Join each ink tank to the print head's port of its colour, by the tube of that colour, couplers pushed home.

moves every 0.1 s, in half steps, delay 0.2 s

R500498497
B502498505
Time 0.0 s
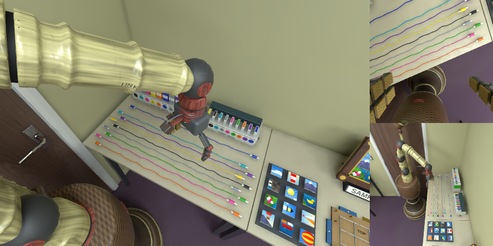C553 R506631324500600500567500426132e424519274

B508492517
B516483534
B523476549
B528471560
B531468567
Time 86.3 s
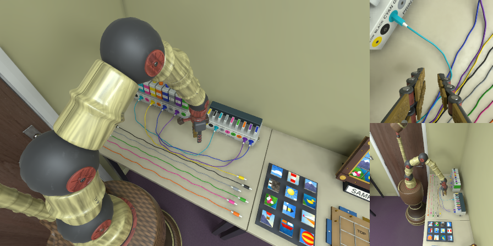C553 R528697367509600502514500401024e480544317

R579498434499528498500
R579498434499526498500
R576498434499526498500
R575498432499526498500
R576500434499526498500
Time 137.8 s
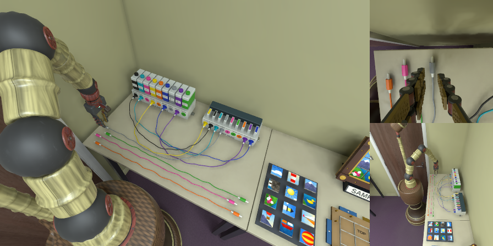C553 R390704399492600504542500591024e417551336

hold
R503496501
R504496500
hold
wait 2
R501516497
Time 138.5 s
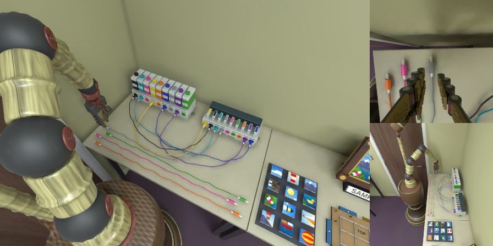C553 R390704399492600504542500591024e417551336

R502536499
R502542499
R502534499
R501524497
R502518495
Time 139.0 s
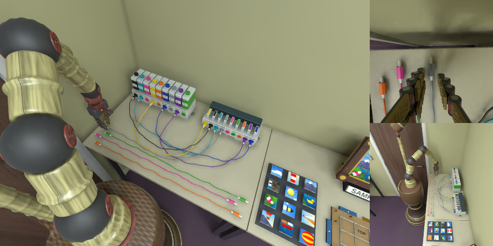C553 R390712400492600504542500591024e416556341

R501508497
hold
hold
hold
R501496497500500500476
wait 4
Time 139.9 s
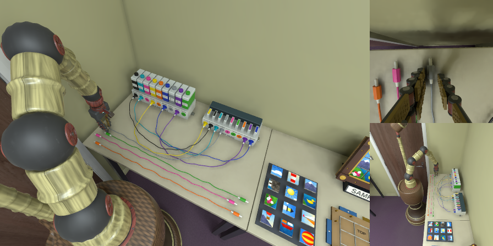C553 R391715400492600504542500591024e415558342

hold
hold
hold
hold
hold
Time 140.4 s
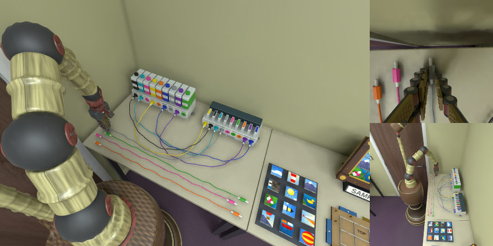C553 R391715400492600504542500591014e415558342

hold
hold
R508486498500504500500
R519464502500512500500
R533446503501520502500
